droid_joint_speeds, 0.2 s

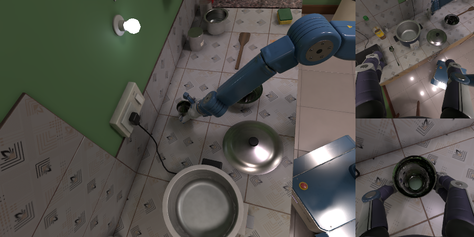R joints 113 21 64 105 31 7, 714 -527 74, 36 -55 -75, -83 -55 1, 52, tips 0 -35 145, 12 34 147, -12 35 146. L joints 171 15 80 25 -73 9, 567 193 519, 32 -60 -73, -93 -35 -11, 126, tips 0 75 145, 12 -74 147, -12 -74 147. Torso joints 720. Camera 788 -39 871, -3 -51 -86, -91 37 -18

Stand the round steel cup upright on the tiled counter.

[-0.23, -0.03, -0.14, -0.03, -0.05, 0.15, 0.71, 0.000, 0.000, 0.000, 0.000, 0.000, 0.000, 0.000, 0.000, 0.000, -0.01, 0.00, -0.01, 0.00, 0.00, 0.00, 0.00, 0.000, 0.000, 0.000, 0.000, 0.000, 0.000, 0.000, 0.000, 0.000, 0.000]
